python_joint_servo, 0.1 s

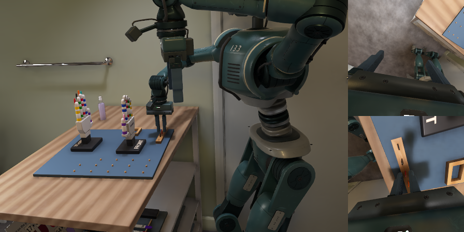R joints 74 60 -93 119 -106 80 -13, 375 -240 47, 1 0 -100, 96 -27 1, 16. L joints -3 120 23 105 124 -99 25, 352 386 373, 0 0 -100, 0 -100 0, 110. Torso joints 439. Base. Camera 409 1105 552, -7 -95 -32, -99 9 -7
right.servo_j([1.285, 1.045, -1.616, 2.084, -1.850, 1.390, -0.229])
right.gripper.move(0.016)
left.servo_j([-0.053, 2.097, 0.400, 1.830, 2.170, -1.720, 0.429])
left.gripper.move(0.110)
torso.move(0.439)
base.move(0.000, 0.000, 0.000)

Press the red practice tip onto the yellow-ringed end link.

right.servo_j([1.276, 1.043, -1.620, 2.082, -1.859, 1.381, -0.227])
